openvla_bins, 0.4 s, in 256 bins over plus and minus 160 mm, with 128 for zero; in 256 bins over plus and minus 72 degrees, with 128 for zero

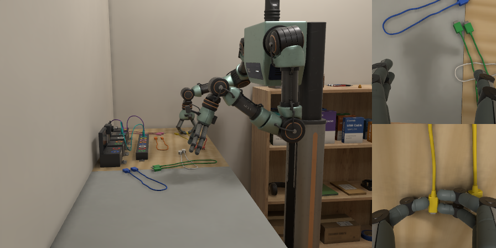R 5 59 2161, -1 97 22, -96 5 -27, 11, tips 0 -15 129, 12 12 130, -12 12 131. L 25 78 1382, -40 91 12, -9 -17 98, 126, tips 0 75 145, 12 -74 147, -12 -74 147. Base. Camera 1228, -1 -99 -17

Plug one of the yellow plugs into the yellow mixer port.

128 125 128 128 128 128 0 128 130 127 128 126 127 128 125 127 128 128 128 128 128 128 255 128 128 128 128 128 128 128 128 128 128 128 128
